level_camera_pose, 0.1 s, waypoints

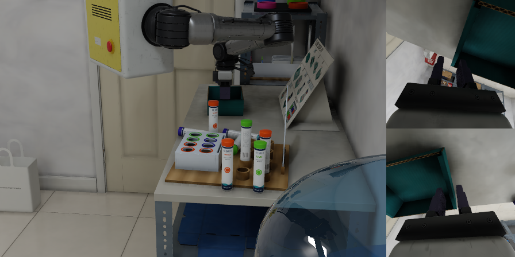R 122 582 2014, 0 100 -2, -7 -2 -100, 26. L 114 571 2217, -36 90 25, -7 24 -97, 30. Base. Camera 1528, 0 34 94, 100 0 0
R530646753500600498493498400026 L528643804464590525493524403030 B500500500

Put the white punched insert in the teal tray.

R530644753499600497494497400026 L528641804465591524493523403030
